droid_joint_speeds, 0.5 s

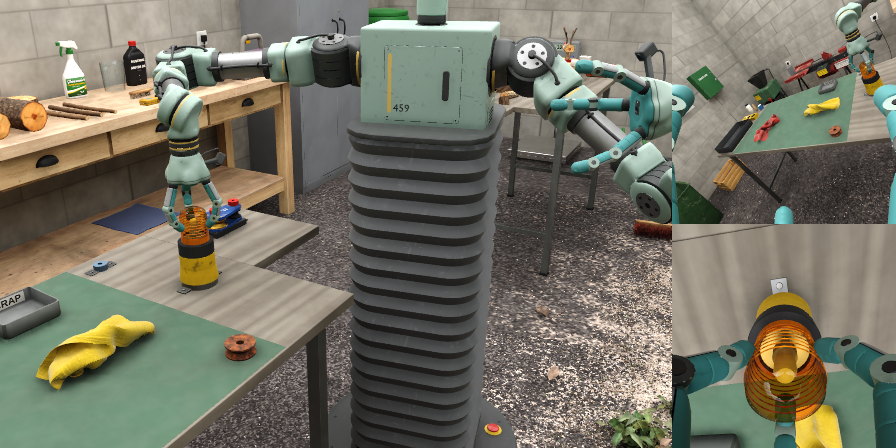R joints 73 82 -82 119 -127 100 147, 358 -430 146, 0 1 -100, 77 63 0, 51, tips 0 -33 146, 31 16 146, -28 17 146. L joints 35 45 17 99 -92 107 -165, 459 301 441, 28 -96 -7, -96 -28 -6, 142, tips 0 82 147, 71 -41 147, -71 -41 147. Torso joints 456. Base. Camera 1475 283 661, -87 -31 -38, -32 95 -2

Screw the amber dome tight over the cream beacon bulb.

[0.00, 0.00, 0.00, 0.00, 0.00, 0.00, 0.00, 0.60, 0.000, -0.043, 0.014, 0.052, 0.026, 0.018, -0.044, 0.030, 0.016, 0.00, 0.00, 0.00, 0.00, 0.00, 0.00, 0.00, 0.00, 0.000, 0.000, 0.000, 0.000, 0.000, 0.000, 0.000, 0.000, 0.000, 0.000, 0.000, 0.000, 0.000]
